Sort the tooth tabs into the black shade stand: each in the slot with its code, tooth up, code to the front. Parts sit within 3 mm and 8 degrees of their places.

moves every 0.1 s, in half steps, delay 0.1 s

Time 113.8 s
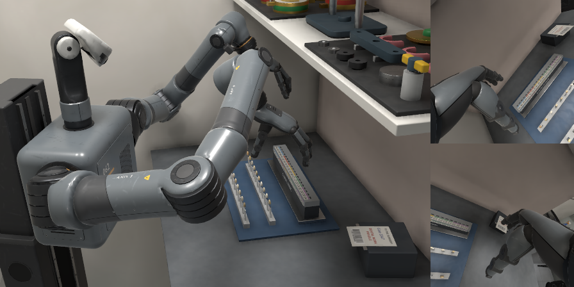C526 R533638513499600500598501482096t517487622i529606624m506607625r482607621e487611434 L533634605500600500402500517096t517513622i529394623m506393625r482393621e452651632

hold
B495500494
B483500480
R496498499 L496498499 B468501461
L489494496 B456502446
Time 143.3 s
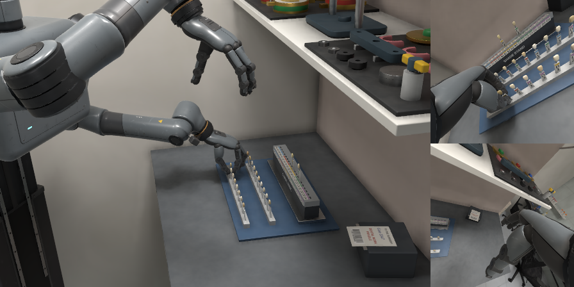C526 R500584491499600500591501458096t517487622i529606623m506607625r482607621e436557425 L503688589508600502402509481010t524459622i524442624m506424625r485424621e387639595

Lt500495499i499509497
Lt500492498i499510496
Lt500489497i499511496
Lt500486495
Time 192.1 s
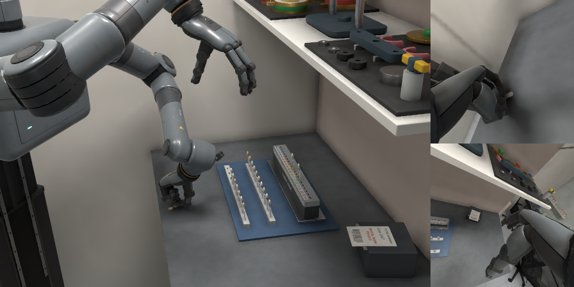C526 R500584491499600500591501458096t517487622i529606623m506607625r482607621e436557425 L465699559500600499580500440000t517466608i525446609m506455566r487458558e452617615

L486500493500528498500e524490489
L486500493500526500500e518494490
L486498491500526500500e518494490
L484500491500524500500e520494488
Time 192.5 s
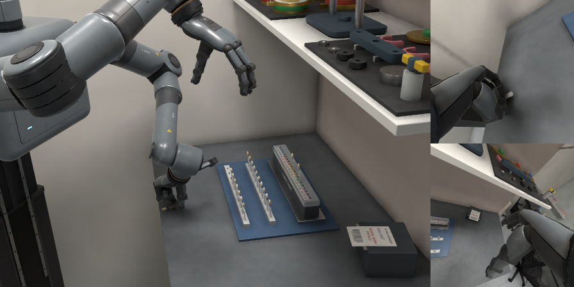C526 R500584491499600500591501458096t517487622i529606623m506607625r482607621e436557425 L462699557500600499565499424000t517466608i525446609m506455566r487458558e457615613

L484500493500524500500e514498489
L486500493500522500500e508502490
L486498493500520500500e514498489
L489498494500520500500e520492488
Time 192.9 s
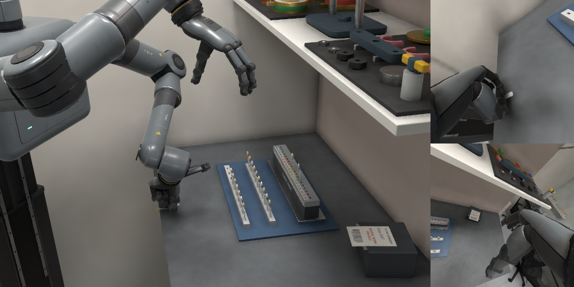C526 R500584491499600500591501458096t517487622i529606623m506607625r482607621e436557425 L459699555500600499550499413000t517466608i525446609m506455566r487458558e460614611

L493500497500518500500e515494491
L493500497500514500500
L495500497500508500500
hold
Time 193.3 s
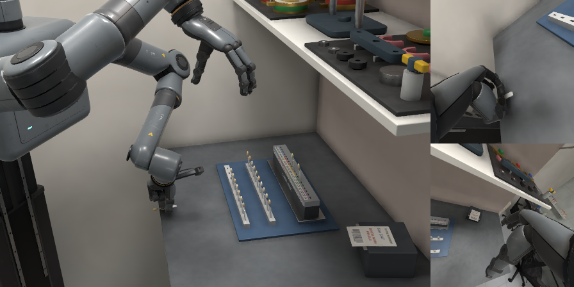C526 R500584491499600500591501458096t517487622i529606623m506607625r482607621e436557425 L457699554500600499538499407000t517466608i525446609m506455566r487458558e463613609

hold
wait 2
L500502500
L500506502
L500508500
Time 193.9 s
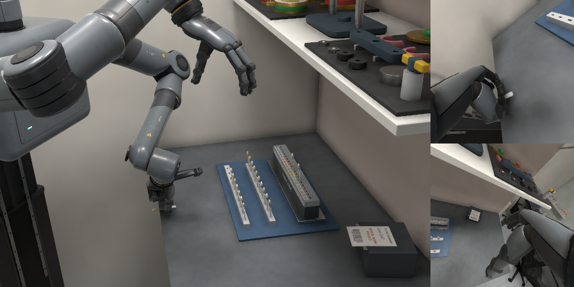C526 R500584491499600500591501458096t517487622i529606623m506607625r482607621e436557425 L457699554500600499536499407000t517466608i525446609m506455566r487458558e463614608

L500506500
L500506500
L500506500
L500504500
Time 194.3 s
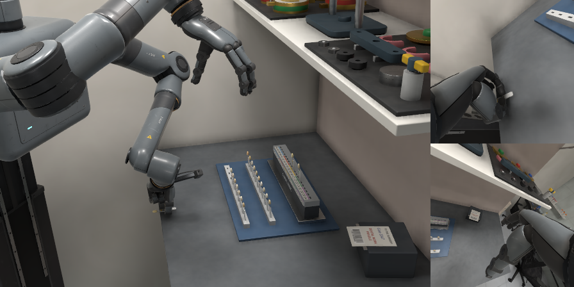C526 R500584491499600500591501458096t517487622i529606623m506607625r482607621e436557425 L457701554500600499536499407000t517466608i525446609m506455566r487458558e463614608

L500504500
L500504500
L500500500
hold
L500500500
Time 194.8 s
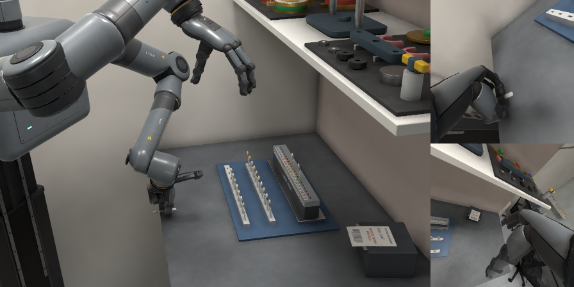C526 R500584491499600500591501458096t517487622i529606623m506607625r482607621e436557425 L457701554500600499536499407000t517466608i525446609m506455566r487458558e463614608

Lt501496499i499505497
hold
hold
Lt501497499i500503498
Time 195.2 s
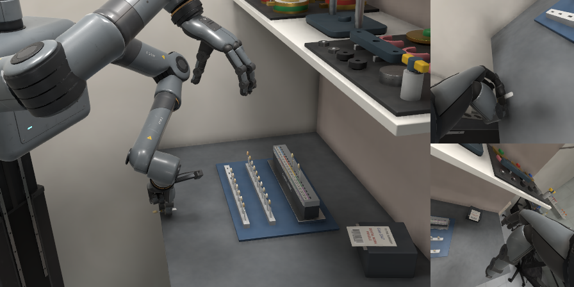C526 R500584491499600500591501458096t517487622i529606623m506607625r482607621e436557425 L457701554500600499537499407000t517466608i524447609m506455566r487458558e463614608

Lt500499500i500501500
Lt500501500i500499500
Lt500502500i500498500
Lt500503500i500497500
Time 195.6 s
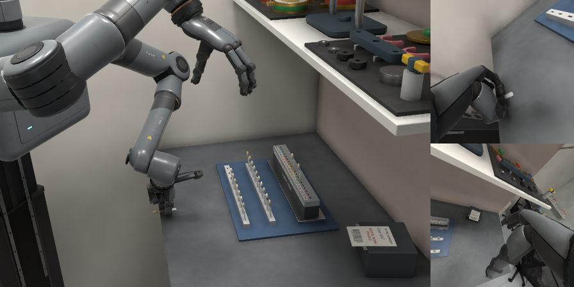C526 R500584491499600500591501458096t517487622i529606623m506607625r482607621e436557425 L457701554500600499536499407000t517466608i524447610m506455566r487458558e463614608

Lt500504500i500497500
Lt500508501i501490500m500501503r500501502
Lt500506500m500501505r500501505
Li501494500m500501507r500501505
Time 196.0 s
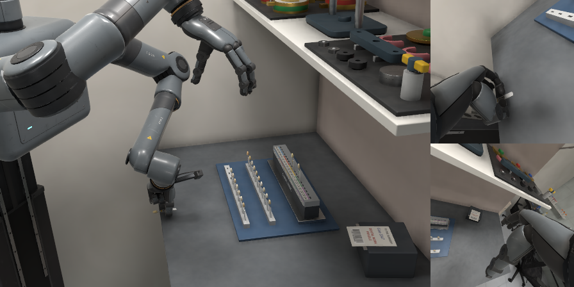C526 R500584491499600500591501458096t517487622i529606623m506607625r482607621e436557425 L457701554500600499537499407006t517471608i525441609m506456566r487458559e463614608

Lr500501505
Lt500499500m500500504
Lt500497500r500500502
Lr500500501
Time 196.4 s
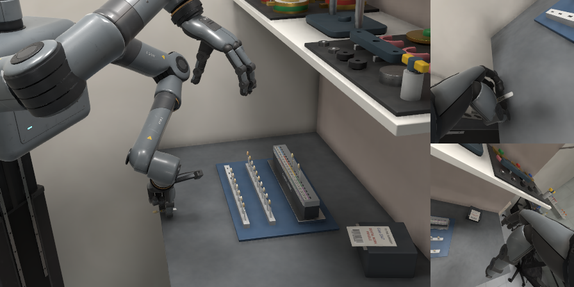C526 R500584491499600500591501458096t517487622i529606623m506607625r482607621e436557425 L457701554500600499537499407012t517474608i526436609m506457573r487460565e463614608

Lr500500501
hold
hold
R500496500 L500496500
R500486500e500486500 L500486500e500486500
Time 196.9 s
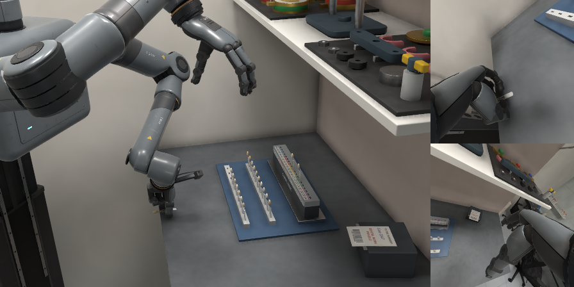C526 R500584491499600500591501458096t517487622i529606623m506607625r482607621e436557425 L457701554500600499536499407009t517472608i526436609m506457575r487460566e463614608

R500470500e500470500 L500470500e500470500
R498456500e500458500 L500456500e500458500
R498448500e500452502 L498448500e500454502
R498450500e500454502 L498450500e500454502
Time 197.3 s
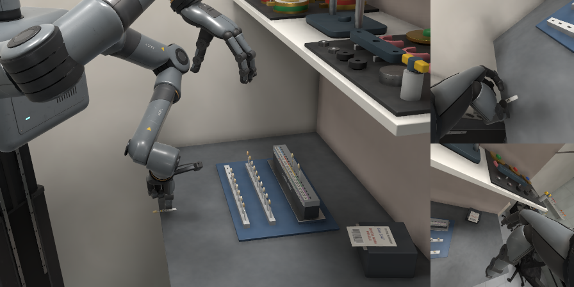C526 R500578491499600500591501458096t517487622i529606623m506607625r482607621e436551425 L457695554500600499536499407009t517472608i526436609m506457575r487460566e463609608

R500456500e500458500 L500458500e500458500
R500462500e500460498 L500462500e500460498
R500474500e500468498 L500474500e499466496
hold
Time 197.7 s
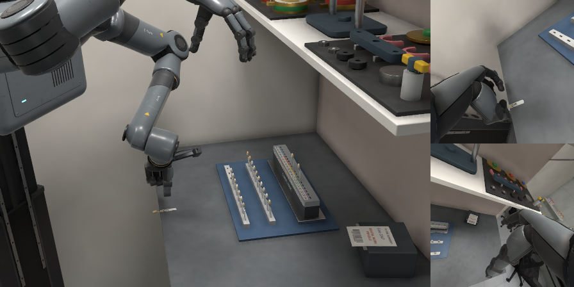C526 R500567491499600500591501458096t517487622i529606623m506607625r482607621e436542425 L457684554500600499536499407009t517472608i526436609m506457575r487460566e463599608

hold
hold
hold
hold
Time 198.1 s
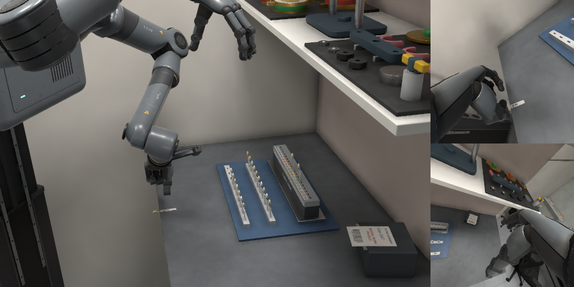C526 R500567491499600500591501458096t517487622i529606623m506607625r482607621e436540425 L457684554500600499536499407009t517472608i526436609m506457575r487460566e463597608

hold
Lt500504504i500494507m500500507r500501502
Lt499517513i501480515m500492526r501502517
Lt499531515i503466514m500466545r499482544
Lt500535508i503471506m500444540r497450551
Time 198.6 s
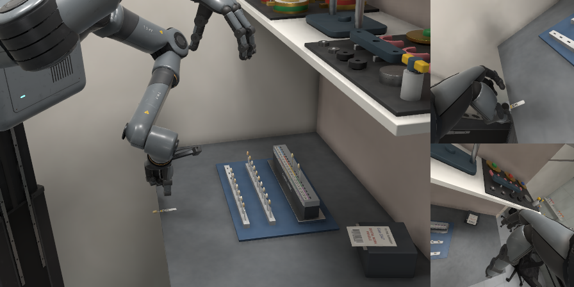C526 R500567491499600500591501458096t517487622i529606623m506607625r482607621e436540425 L457684554500600499536499407029t517483618i527420622m506453594r487462579e463597608

Lt501523501i502481498m500451520r495436533
Lm500472504r496458510
Lt500504499m500486499r498482499
Lr499490498
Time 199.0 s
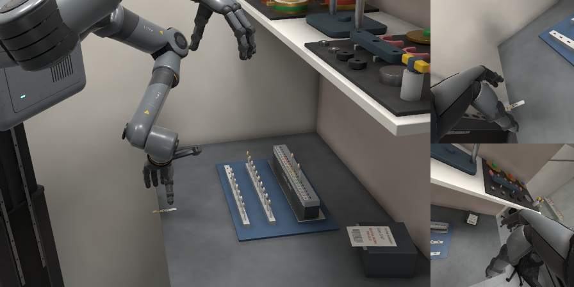C526 R500567491499600500591501458096t517487622i529606623m506607625r482607621e436540425 L457684554500600499536499407096t517511622i529397625m506398625r483401623e463597608

hold
Lt506487502m500514501r501508501
Lt505475504r501509502
Lt503469504m500514501r501508501
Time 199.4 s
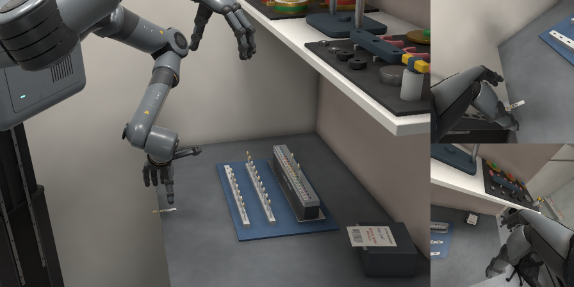C526 R500567491499600500591501458096t517487622i529606623m506607625r482607621e436540425 L457684554500600499536499407090t520505624i529397624m506401625r483400622e463597608

Lt501470500m500508499r500505500
Lt502473498
Lr500504499
Lr500504499
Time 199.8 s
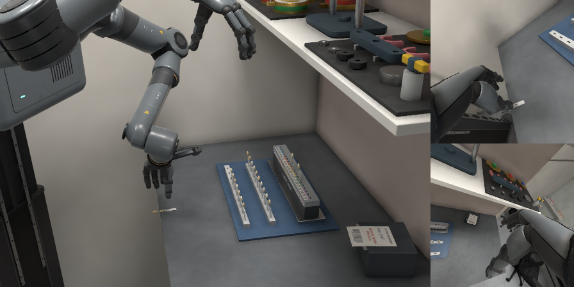C526 R500567491499600500591501458096t517487622i529606623m506607625r482607621e436540425 L457684554500600499537499407048t523469625i529396624m506412625r483407623e463597608

Lr500504499
Lt500499500r500503499
Lr500502499
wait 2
L498500498497496496500
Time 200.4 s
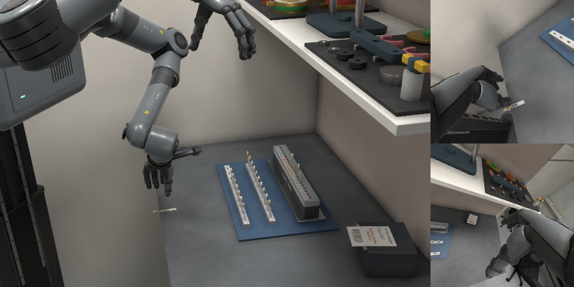C526 R500567491499600500591501458096t517487622i529606623m506607625r482607621e436540425 L457684554500600499536499407043t523464624i529396624m506412625r484412621e463597608

L496500499496490491500
L494500501494484489500
L494502501494482489500
L492502500493482487500
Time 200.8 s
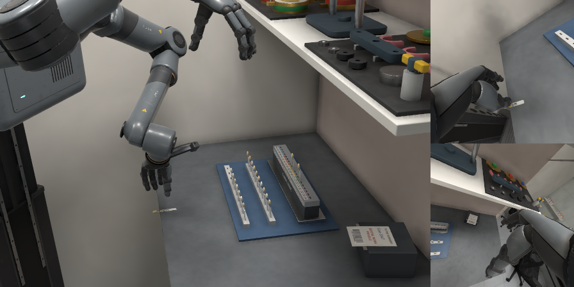C526 R500567491499600500591501458096t517487622i529606623m506607625r482607621e436540425 L456684554507600496544494411043t523464624i529396624m506412625r484412621e461596610

L489502498491480485500
L487504498491478485500
L485504499491478484500
L484504499491476484500
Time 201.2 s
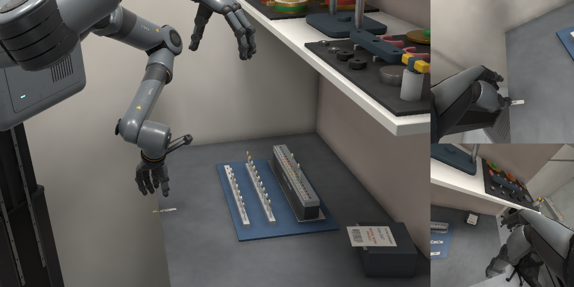C526 R500567491499600500591501458096t517487622i529606623m506607625r482607621e436540425 L454685554518598492556483419043t523464624i529396624m506412625r484412621e458596613

L483506497491476484500
L483506497490474482500
L483506497490474482500
L485506497490474482500
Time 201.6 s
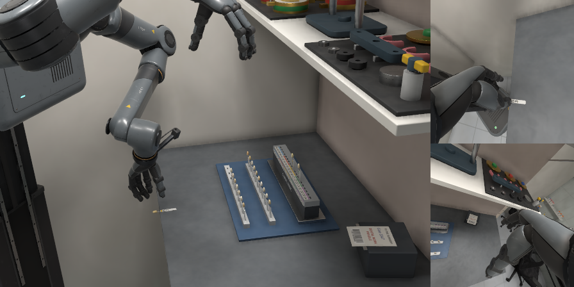C526 R500567491499600500591501458096t517487622i529606623m506607625r482607621e436540425 L452686553531594490566471431043t523464624i529396624m506412625r484412621e453596616

L485506497488472480500
L485506497488472480500
L485508497490474480500
L485510495490474480500i500499500
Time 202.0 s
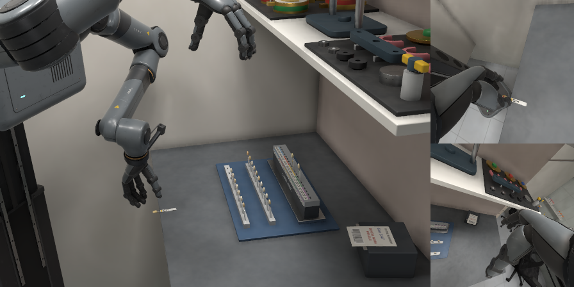C526 R500567491499600500591501458096t517487622i529606623m506607625r482607621e436540425 L449687553547588491573455449043t523464624i529396624m506412625r484412621e447597619

L487510495488472482500
L487510495488472482500
L489510494490474482500i500502500
L489512494490474482500
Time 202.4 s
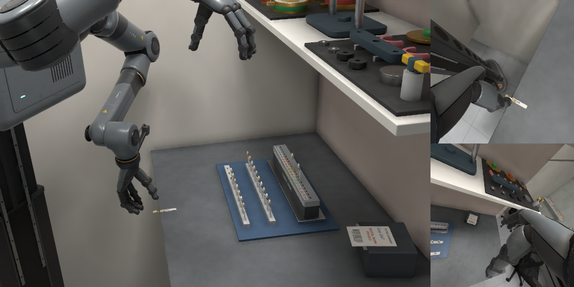C526 R500567491499600500591501458096t517487622i529606623m506607625r482607621e436540425 L446689552562578496574440471044t523464624i529395624m506412625r484412621e441600621

L491514494490474482500i500504501
L493512493490476482500i499506501
L495512493491478484500i499506501
L495510495491480485500i500505501
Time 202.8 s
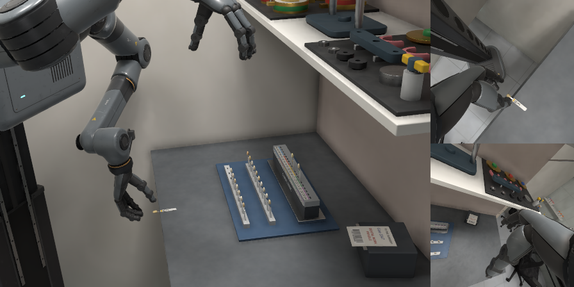C526 R500567491499600500591501458096t517487622i529606623m506607625r482607621e436540425 L445692551572569504569428490040t523464624i528402625m506412625r484412621e434604621

L497510495491480485500i500505500
L497508496493482487500
L499506496493482487500i500503500
L499504496494484489500i500504500
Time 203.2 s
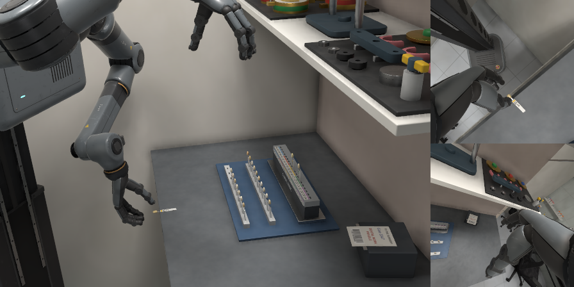C526 R500567491499600500591501458096t517487622i529606623m506607625r482607621e436540425 L444693550578562510562422502037t523464624i528407625m506412625r484412621e429607620

L500504498494488491500i500504500
L508504500497494495500i500504499
L519506502
L527508505
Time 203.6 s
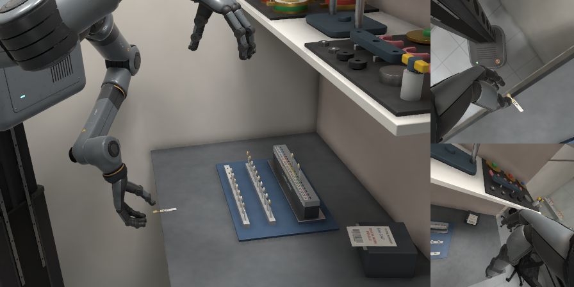C526 R500567491499600500591501458096t517487622i529606623m506607625r482607621e436540425 L446694550581557515556418511035t523464624i527413625m506412625r484412621e426608619

L532510508
L530508506
L523506504
hold
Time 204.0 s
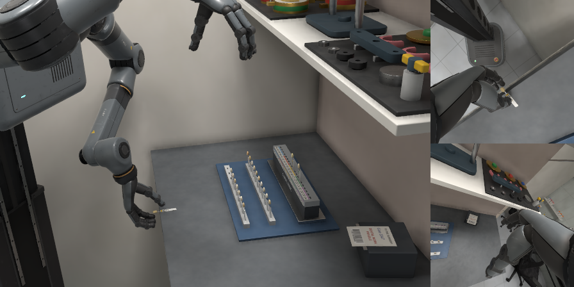C526 R500567491499600500591501458096t517487622i529606623m506607625r482607621e436540425 L451696551581557515556418511034t523464624i527413624m506412625r484412621e429607619

L502500502
hold
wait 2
L500502500
L498504502500498500500
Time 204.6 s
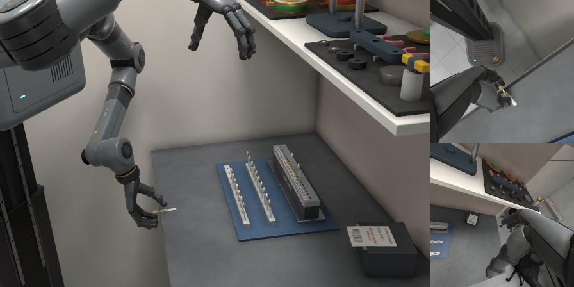C526 R500567491499600500591501458096t517487622i529606623m506607625r482607621e436540425 L453696551581557515556418511034t523464624i527413624m506412625r484412621e430607619

L498504502
L498506502
L498508500
L500508500
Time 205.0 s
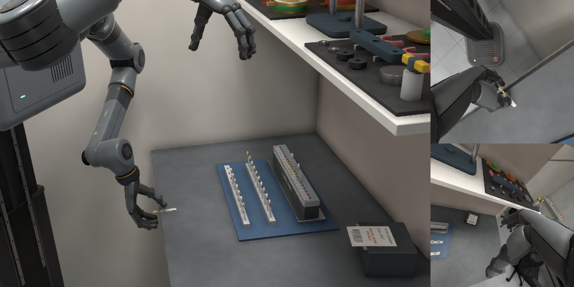C526 R500567491499600500591501458096t517487622i529606623m506607625r482607621e436540425 L453697552580557516556418511034t523464624i527413624m506412625r484412621e430607619

L500506500
L500504500
L500504500
L500506500
